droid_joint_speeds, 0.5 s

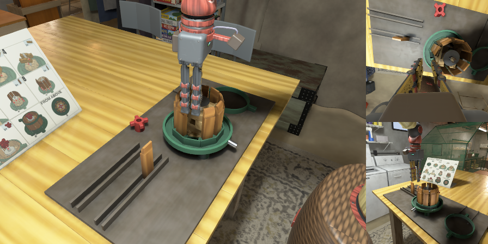R joints -16 -4 27 98 -1 59 -5, 502 134 203, 1 -1 -100, 36 -93 1, 25. Torso joints 275. Camera 196 548 558, 49 -60 -63, -76 -64 2

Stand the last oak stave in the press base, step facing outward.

[-0.19, 0.19, -0.04, -0.20, 0.02, 0.06, 1.96, 0.81, 0.000]
